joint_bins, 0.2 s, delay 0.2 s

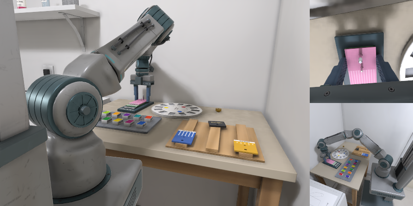R joints 26 58 52 70 -44 72 38, 692 4 32, 0 0 -100, -22 -97 0, 54. Torso joints 404. Base. Camera -296 -246 255, 96 18 -23, 19 -98 1

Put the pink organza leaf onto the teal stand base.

128 128 128 127 128 128 128 167 128 128 128 128
